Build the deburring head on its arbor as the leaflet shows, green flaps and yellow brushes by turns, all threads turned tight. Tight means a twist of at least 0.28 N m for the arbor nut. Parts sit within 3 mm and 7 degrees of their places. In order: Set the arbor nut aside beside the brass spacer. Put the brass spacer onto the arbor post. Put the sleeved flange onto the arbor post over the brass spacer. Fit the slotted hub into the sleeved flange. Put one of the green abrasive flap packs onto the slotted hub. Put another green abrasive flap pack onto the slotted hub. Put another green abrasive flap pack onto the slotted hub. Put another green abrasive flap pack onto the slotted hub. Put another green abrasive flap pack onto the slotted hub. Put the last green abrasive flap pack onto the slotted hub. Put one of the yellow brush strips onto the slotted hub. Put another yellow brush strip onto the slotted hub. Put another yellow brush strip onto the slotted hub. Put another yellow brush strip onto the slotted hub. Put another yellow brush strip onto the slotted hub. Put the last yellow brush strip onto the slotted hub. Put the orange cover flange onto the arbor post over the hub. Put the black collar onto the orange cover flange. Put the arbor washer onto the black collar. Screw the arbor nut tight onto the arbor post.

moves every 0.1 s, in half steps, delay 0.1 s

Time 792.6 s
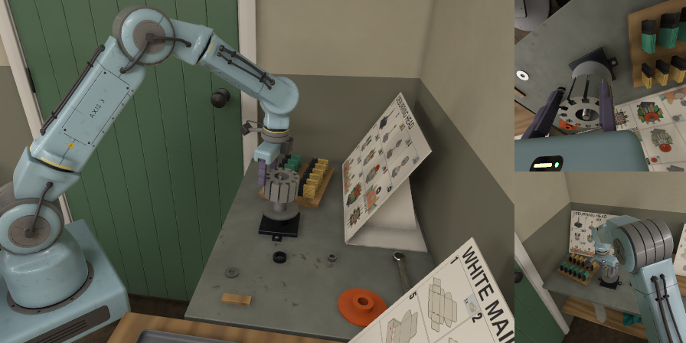C529 R511622469493600505541499591058e450530436

R496502502495500494500
R496504502496500492500
R497502500496500492500
R498502499496500495500
R500500500498500496500
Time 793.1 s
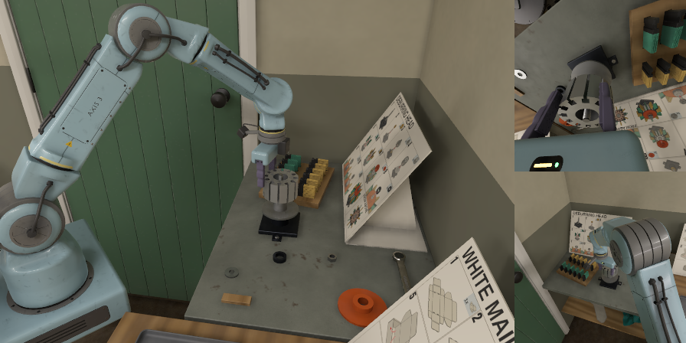C529 R510623469499600501541499591058e448529437

hold
hold
hold
R501502498
R501508498
R498516499
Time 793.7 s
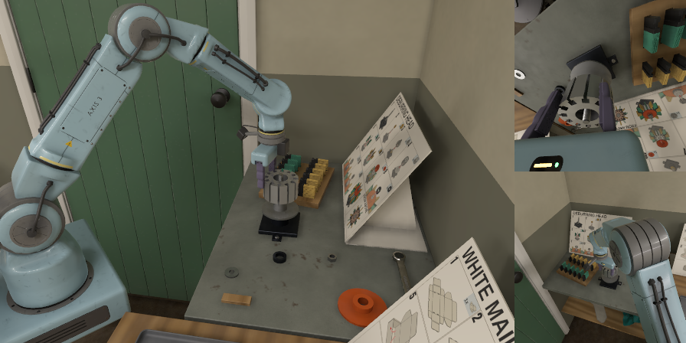C529 R511624469500600501541499591058e448529438

R498522499
R500528500497500498500
R501528498
R500524500
R500516500
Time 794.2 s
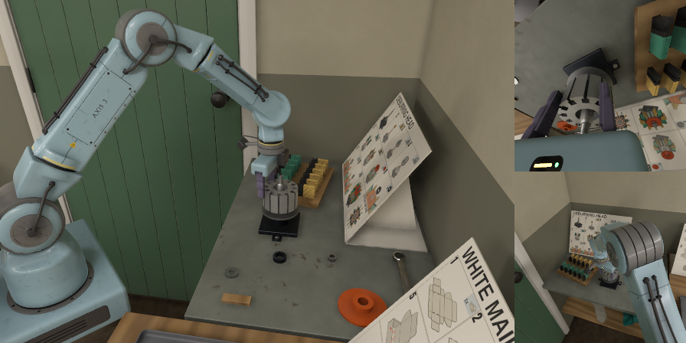C529 R511632469501600501541499591058e450532439

R500508500
R498502499
hold
R500498500
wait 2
R500500500500500500514
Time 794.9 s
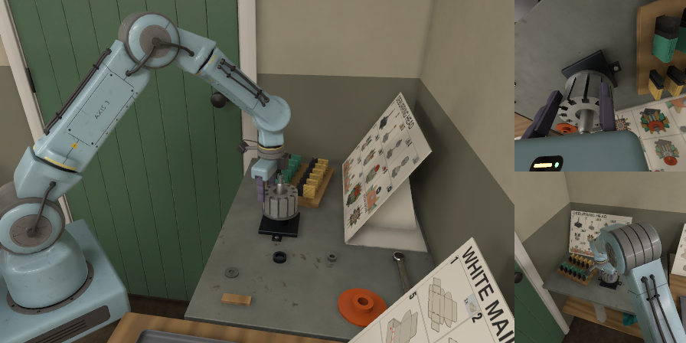C529 R511634469500600501541499591058e451533440

hold
hold
hold
hold
hold
R499500502
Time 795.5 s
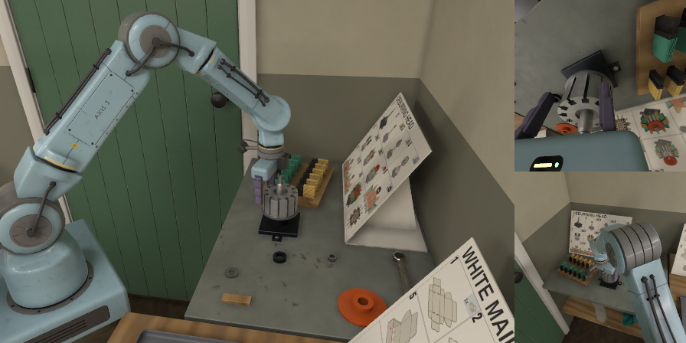C529 R511634469500600501541499591072e451533440

R500498507502500501500
R501492508
R502488504
R499474504500500500497
R500458510500500503500
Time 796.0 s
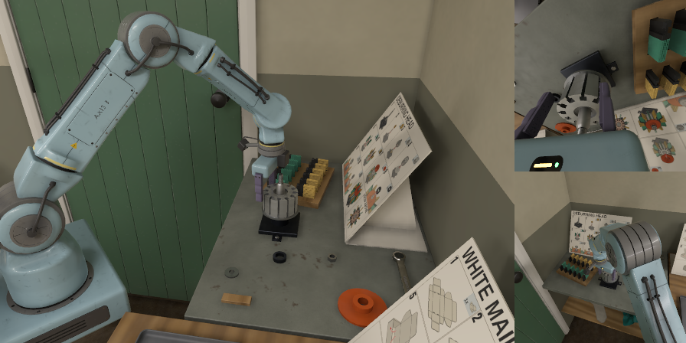C529 R511632470500600501541499591072e451533440

R503456525502498507482
R509472550506496515500
R513492575509496522469
R513510591511496526500
R512524590512494524473
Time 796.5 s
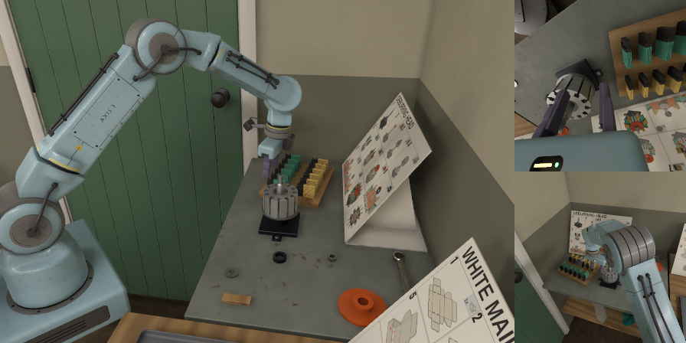C529 R513624483487599506539500592041e454536442

R511540574510496520500
R506548548505498514500
R503552522502498507500
R502542507
R502524501
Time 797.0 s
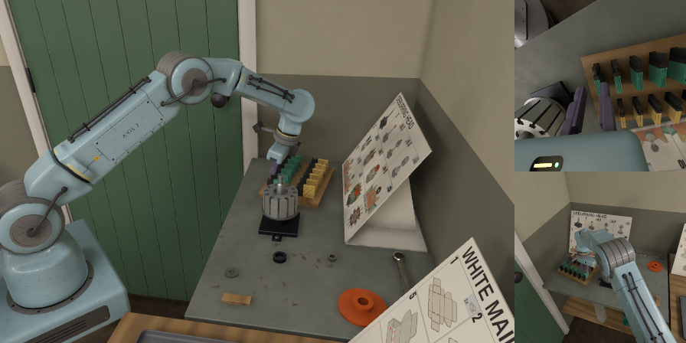C529 R514636497474596510536500593020e464553450

R500508500
hold
hold
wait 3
R502502497
R505506496
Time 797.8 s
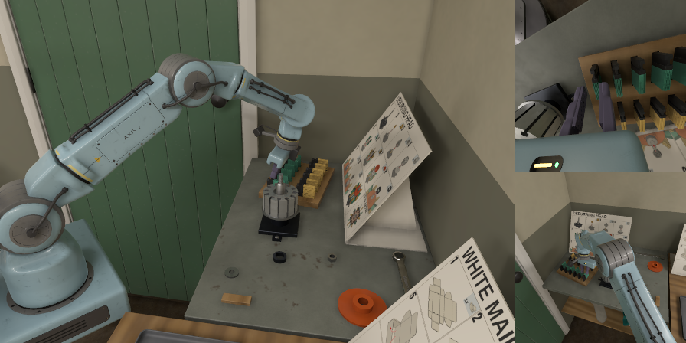C529 R515637497474596511536499593020e465555450

R505516496
R505524496500502500497
R502528497
R500524497
R498514499
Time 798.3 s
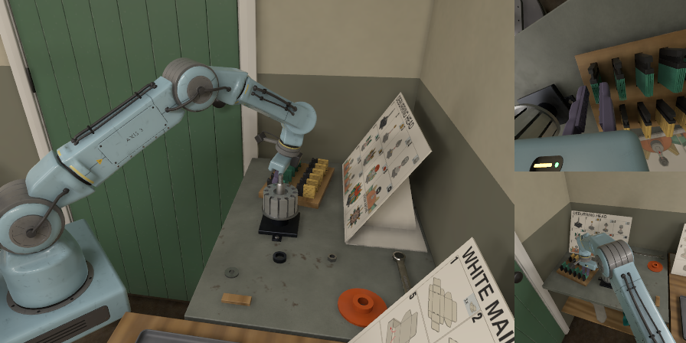C529 R516643496474596511537499593017e467557450

R501506498
R501504498
hold
hold
R500500500500500500483
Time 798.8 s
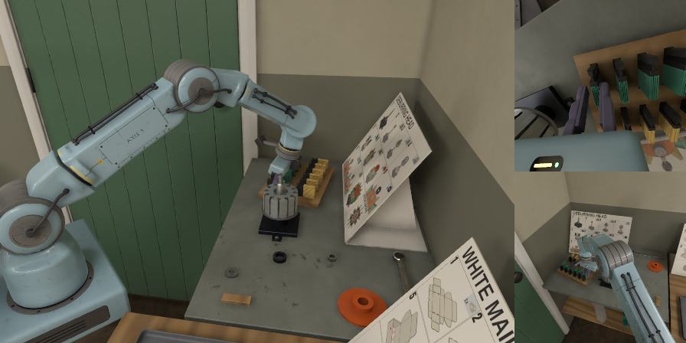C529 R516644496474596511537499593017e467558450

hold
hold
hold
hold
hold
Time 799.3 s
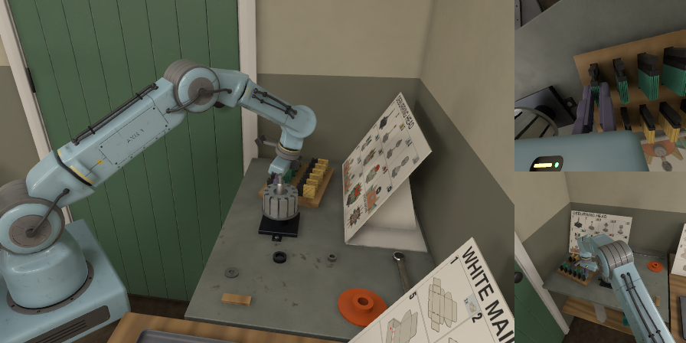C529 R516644496474596511537499593009e467558450

hold
hold
R499492502
R500482500
R503464492
R511450483500504500500
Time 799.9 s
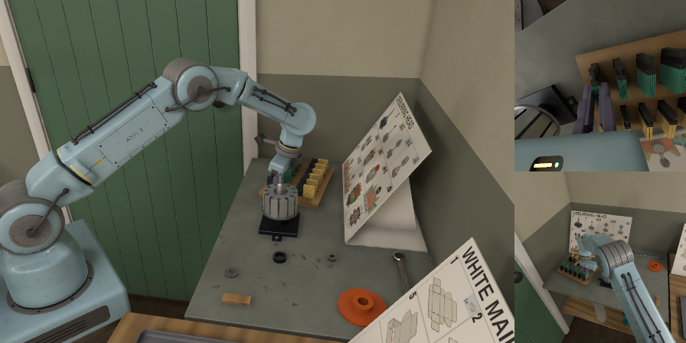C529 R516642495474596511537499593008e467557450

R522440464500508500500
R533442444500510500500
R541444430500514500500
R544446426500516500500
R544448426500516500500
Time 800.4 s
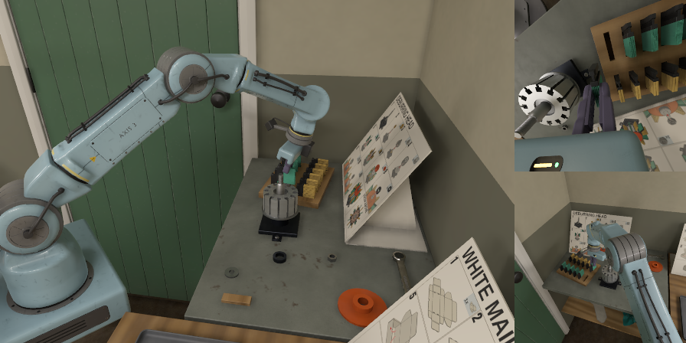C529 R524626482476596513546499589008e466550443

R544450423500516500500
R534456420500516500500
R519466419500516500500
R499482419500514500500
R484498422500512500500
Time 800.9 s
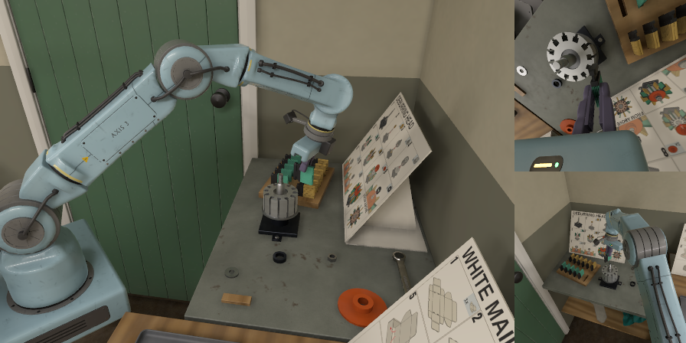C529 R532615461478596517558499581008e468545431

R481514443500510500500
R487522465500506500500
R495520484
R499510494
hold
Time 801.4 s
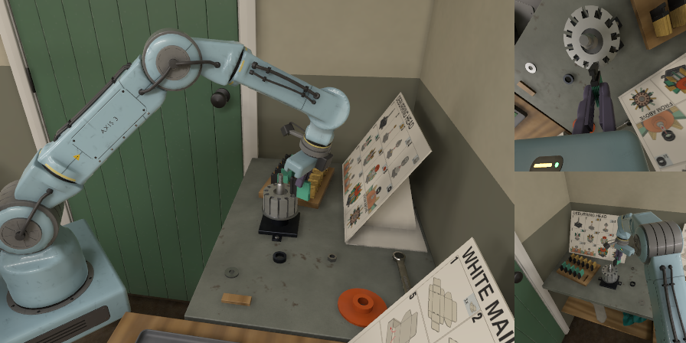C529 R529619449479596518563499577008e465539424

hold
R500500500
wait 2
R500502500
R500504500
R500508500
R501510498
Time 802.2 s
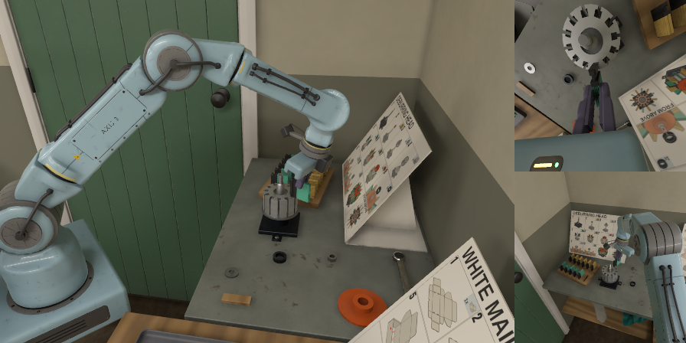C529 R529620450479596518563499578008e465539424

R501508498
R500506500
hold
hold
hold
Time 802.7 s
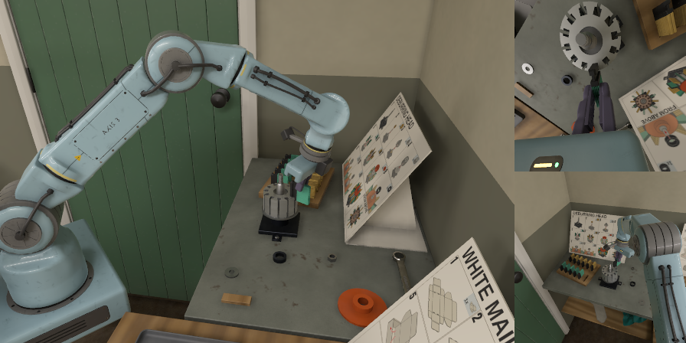C529 R529621450479596518563499577008e466540424

R500506500
R500516500
R500530500
R500540500e514514495
R500542500
R498534499
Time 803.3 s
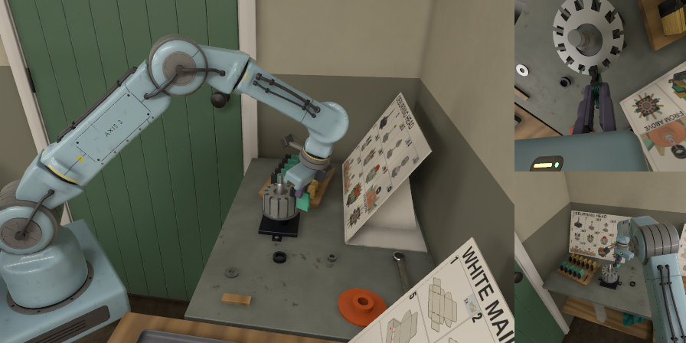C529 R529627450479596518563499577008e467542424

R498522499
R501510498
hold
R500500500
hold
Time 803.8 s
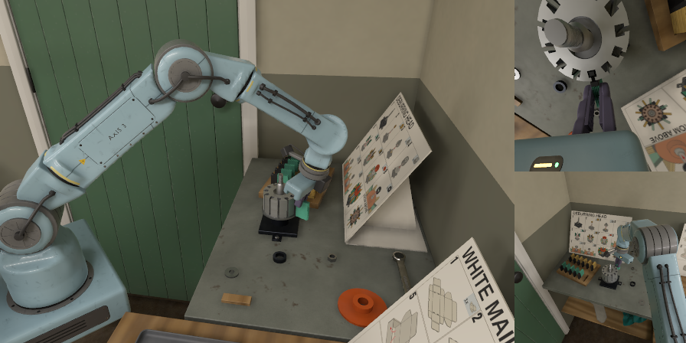C529 R529633450479596519563499577008e469544424

hold
hold
R500500500500500500510
R500500500500500500506
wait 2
R502500501
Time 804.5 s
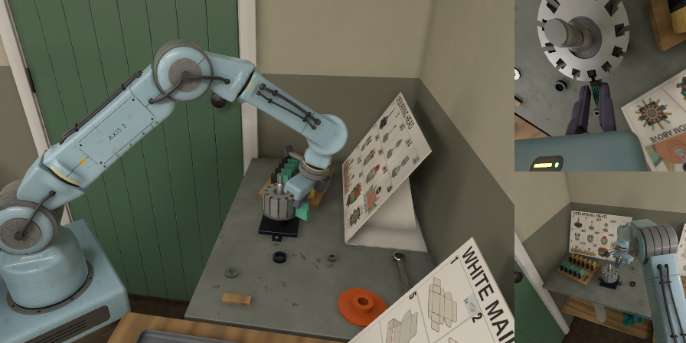C529 R529633450479596519563499577014e469544424

R502498504
R502494504
R502486501
R500474503
R497458510
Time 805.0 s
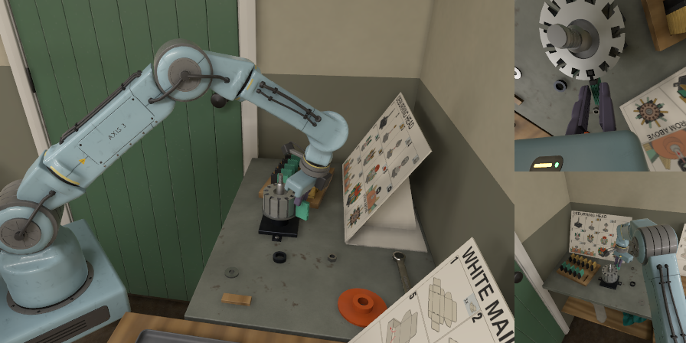C529 R529630450479596518563499577014e469543424

R494458531500496500500
R489470557500490500500
R485490582500486500503
R482504599500484500500
R480512605500482500500
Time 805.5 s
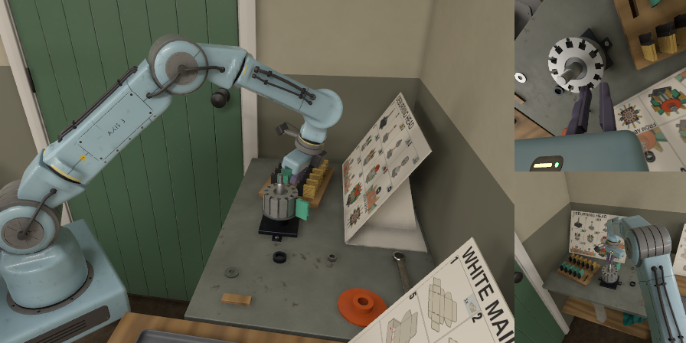C529 R526623464478596517557499582016e466542429

R479514610500480500500
R479514610500482500500
R480516608500482500500
R481520597500484500500
R484530583500486500500
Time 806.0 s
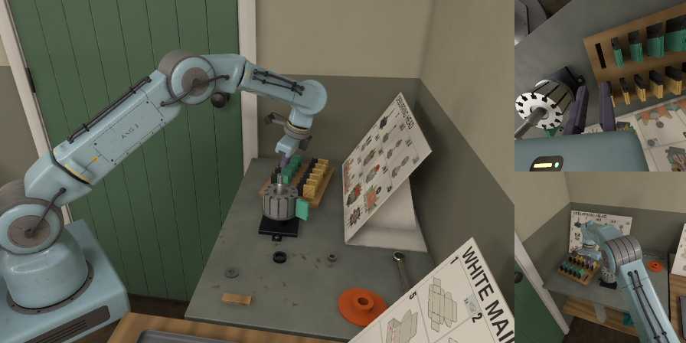C529 R521627493475596512542499591017e466552446

R489540560500490500500
R494546534500494500500
R497538513
R500522503
R500510500
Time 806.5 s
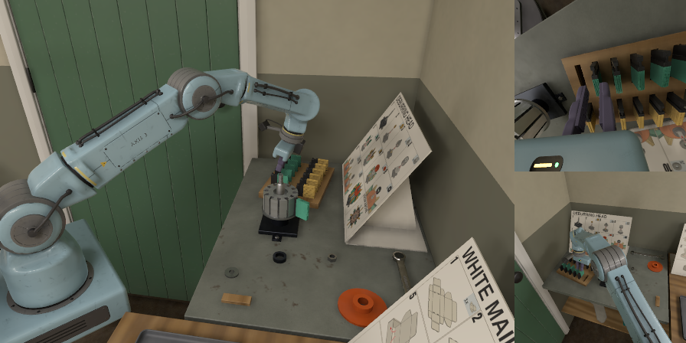C529 R519637505474596511536500593017e467563455

hold
hold
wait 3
R501504498
R500510497
R500520497
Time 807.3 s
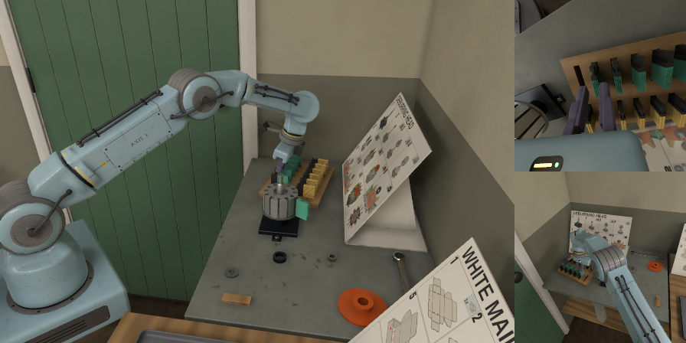C529 R519638504474596511536499593017e468564455

R501524498
R501524498
R500518497
R500512497
hold
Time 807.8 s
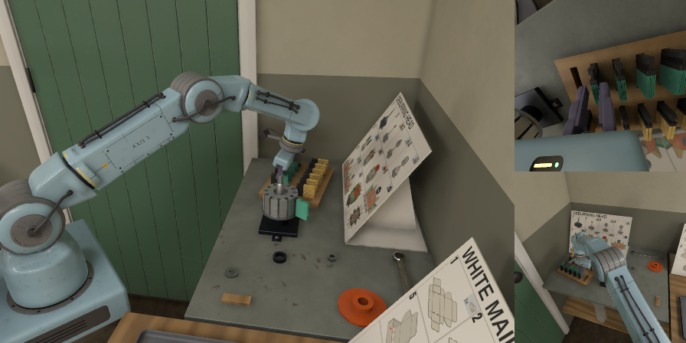C529 R519643504474596511536500593017e469566455

R500502500
R500500500500502500483
hold
R500500500
hold
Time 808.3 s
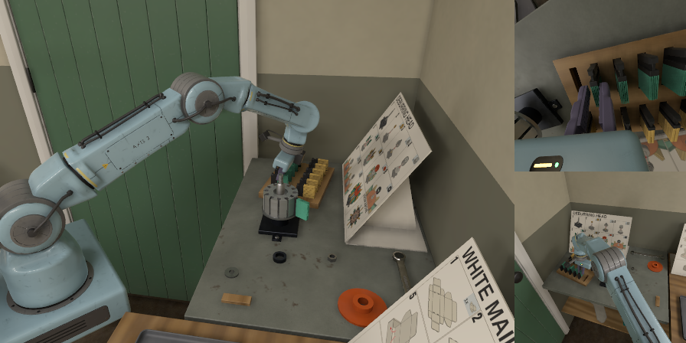C529 R519644504474596511537499593011e469566455

hold
hold
hold
hold
R500494500
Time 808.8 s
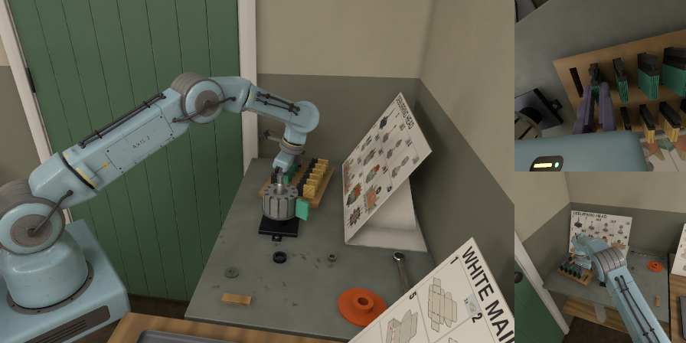C529 R519644504474596511537500593008e469566455

R500482497500498500500
R503464487500492500500
R509450472500484500500
R515442448502472501500
R519438429500462500500
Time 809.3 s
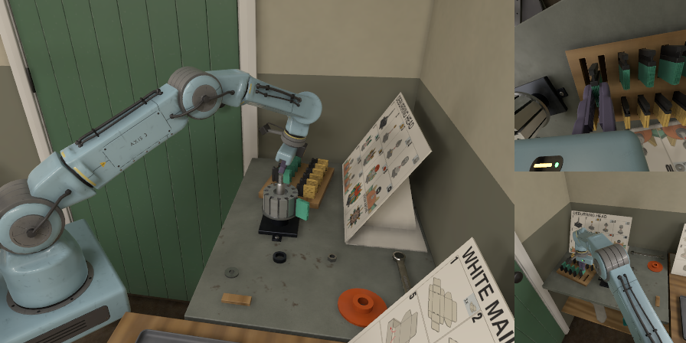C529 R520636499473596509529499596008e468563453

R523438417500456500500
R523440414500454500500
R524444413500454500500
R523446414499454502500
R522458426499458502500
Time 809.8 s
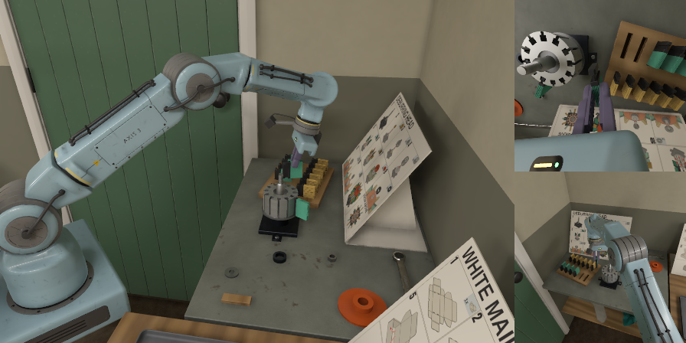C529 R526619477473596498487498599008e469553441

R519476436500466500500
R512502459500478500500
R506522479498488499500
R502524494
R501512498
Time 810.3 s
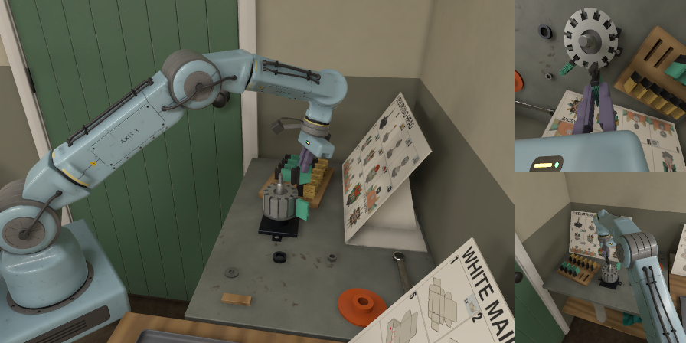C529 R530618465474596491465499594008e470551435

hold
R500504500
hold
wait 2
R500502500
R500504500502500501500
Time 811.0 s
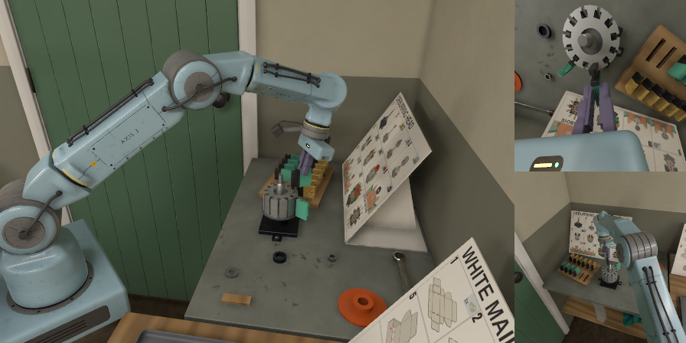C529 R530619464474596491465499594008e471551435

R501508498
R501510498
R502508501
R502504501
R500502500
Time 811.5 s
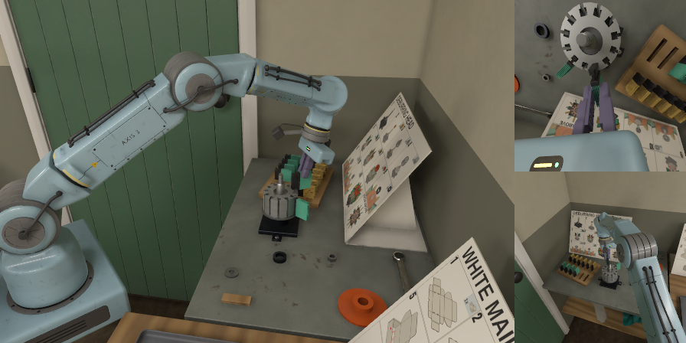C529 R530621464474596492465498594008e471552435

hold
hold
R500506500
R500514500
R500530500
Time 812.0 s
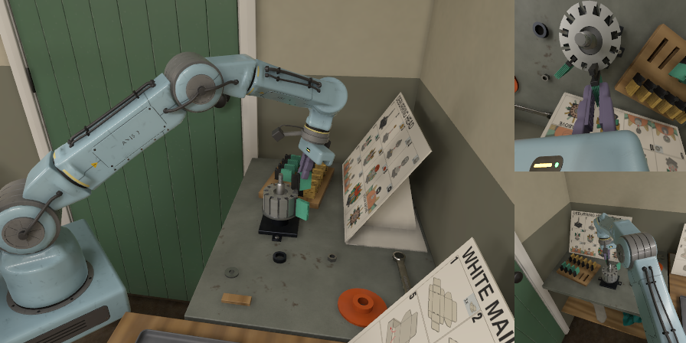C529 R530622464474596492465498594008e471552435

R500542500
R500544500
R500534500
R500520500
R500510500
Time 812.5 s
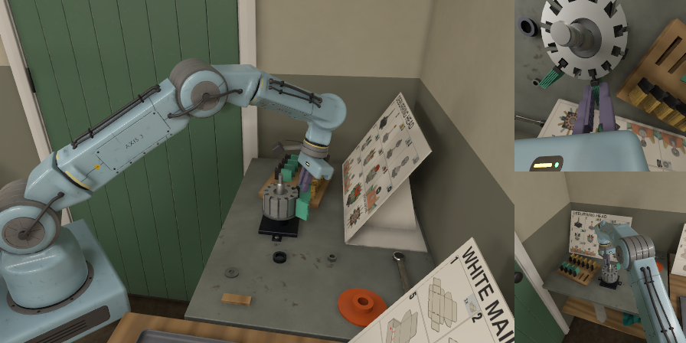C529 R530632464474596492465498594008e473555435

hold
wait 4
R499502502500500500510
R499502502500500500506
hold
hold
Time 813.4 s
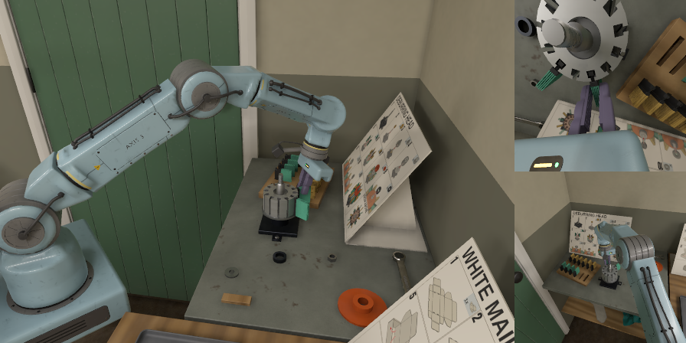C529 R530633465474596492465498594016e473555436

R500498500
R499496502
R498492503
R498486503
R499472504500502500500
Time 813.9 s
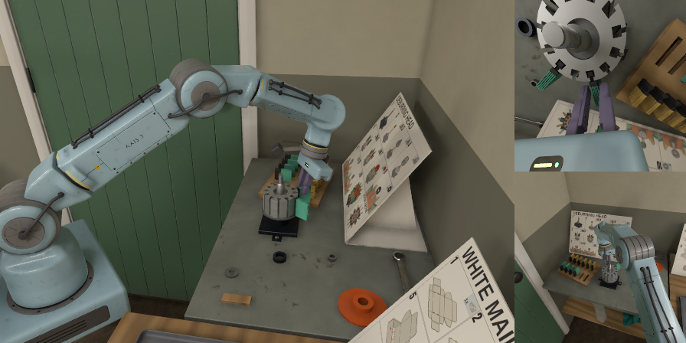C529 R529632465474596492465498594014e473555436

R500452507
R497452523501510498500
R492470550500522497500
R487500576501534496503
R484522599500542493500
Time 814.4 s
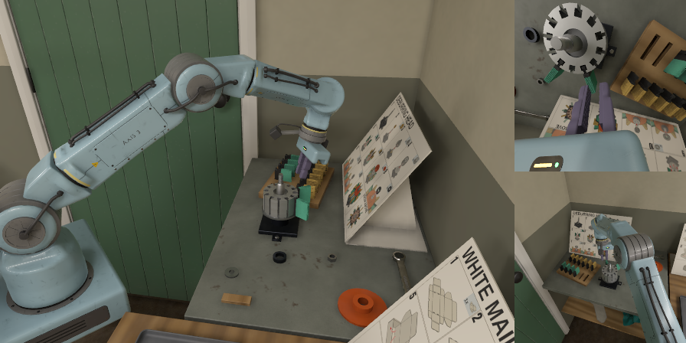C529 R529622470474596494473498596014e471553438

R483534608500546493500
R482538612500548493500
R482540609500548493500
R482540605499546494500
R487536583499538494500
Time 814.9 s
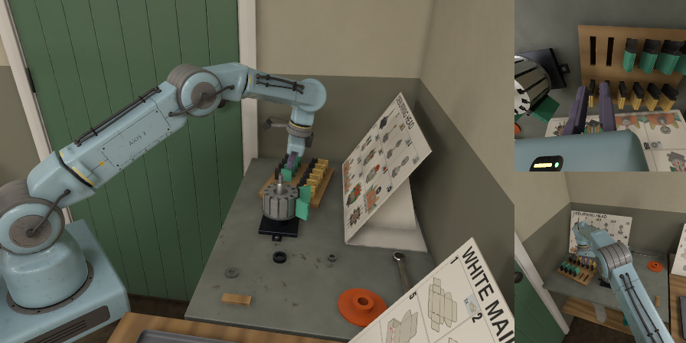C529 R524631499480598504516499599017e468562453

R492532557501526496500
R497522530500514497500
R499514512
R499506502
R501502498
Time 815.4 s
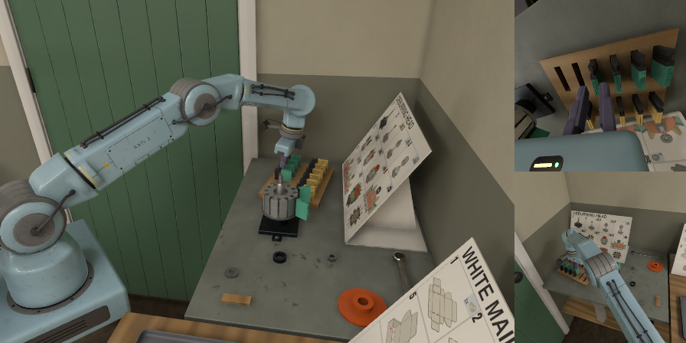C529 R522638512483598507536500593017e466570461

hold
hold
hold
hold
R500504500
R500510500
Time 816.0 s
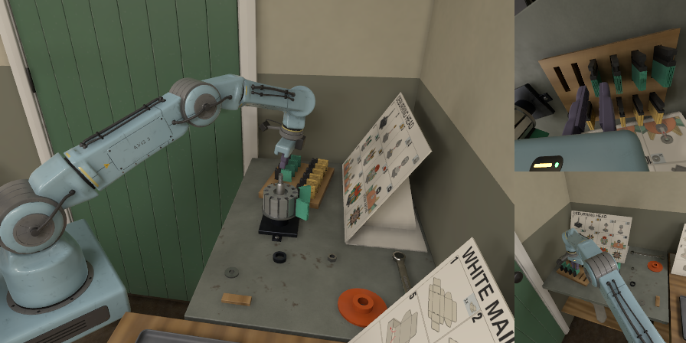C529 R522639512483598507536499593017e466570461

R500520497
R501526496
R501524496
R500518497
R498510499
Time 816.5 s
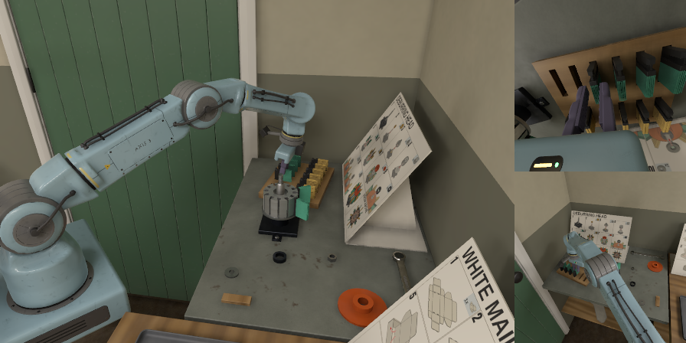C529 R522644512483598507536499593017e467572461

R498506499
R500504500
hold
hold
R500500500500500500483
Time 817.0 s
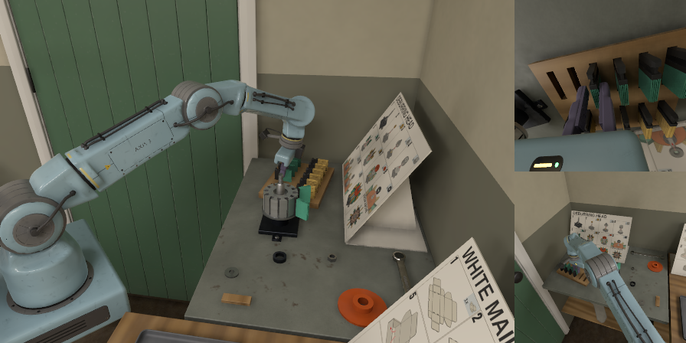C529 R522645512483598507536499593017e467572461

hold
hold
hold
hold
hold
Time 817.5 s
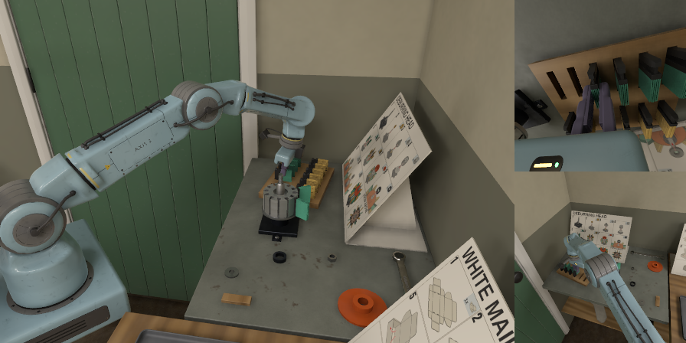C529 R522645512483598507536499593009e467572461

hold
hold
R500492500
R498482499500502500500
R496464492500506500500
R490452480502512501500
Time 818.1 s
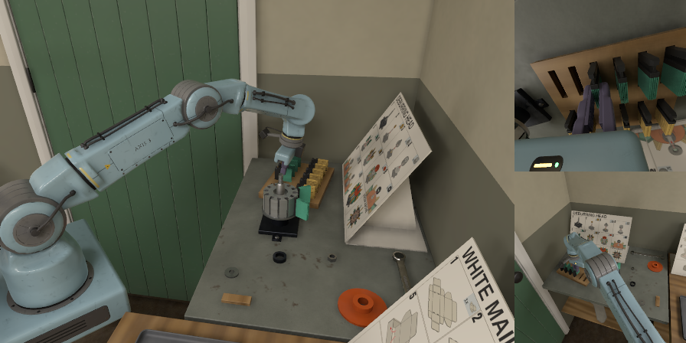C529 R522644511484598507537499593008e467571461

R480450460500524500500e482420464
R471454442500536500500e471402455
R462460428500544500500
R456462416500550500500
R454464409499554502500
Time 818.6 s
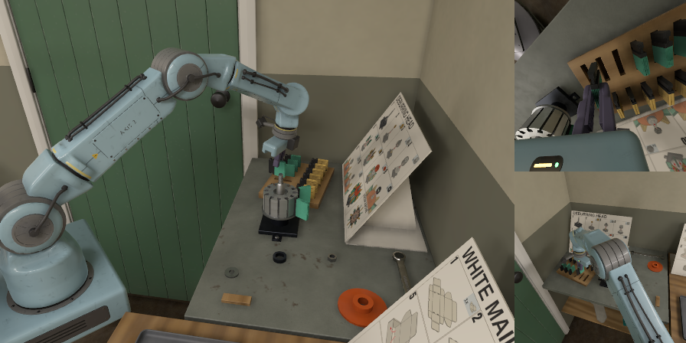C529 R516632500486598512559499581008e460549452

R454464409499554502500
R454466412499554502500
R455464410499554502500
R461466410500554500500
R470470411500552500500
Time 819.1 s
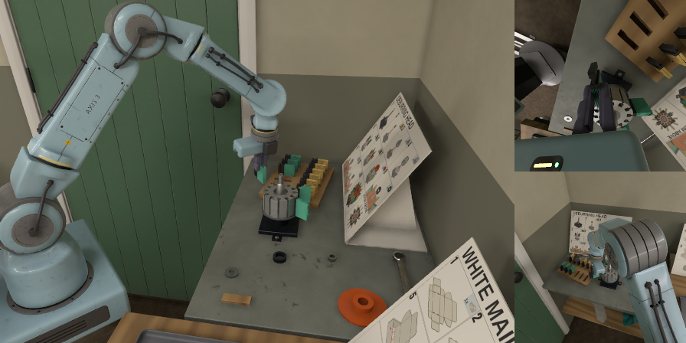C529 R503622476493598517591500542008e444527438

R496476416499548502500
R527484422499544502500
R554496426499538502500
R566502430500534500500
R560510445500528500500
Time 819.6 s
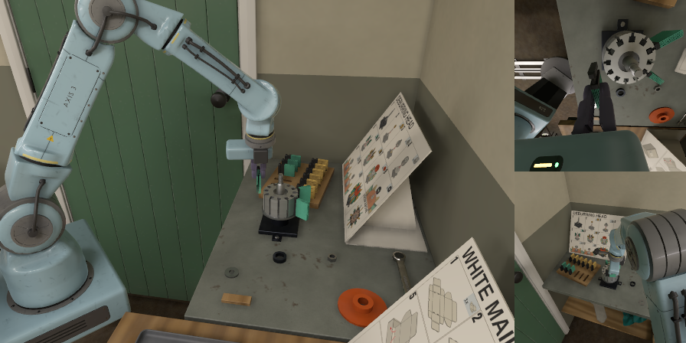C529 R505617454500598518600500500008e439520430

R541516463500518500500
R523514480500510497500
R512510491
R500504500500500500500
R499502502
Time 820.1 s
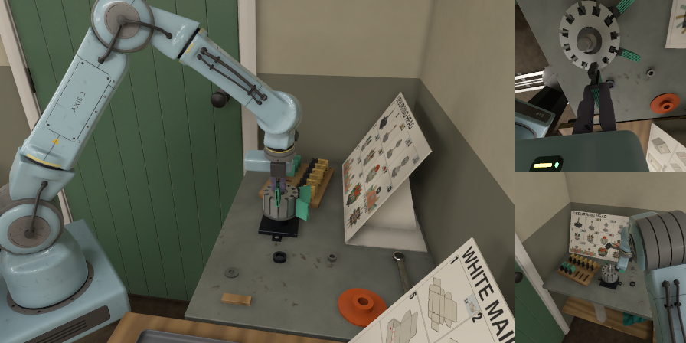C529 R515620444503598518599500484008e445524429

hold
R500500500
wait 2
R500500497
R498502496
R498504496
R498506496
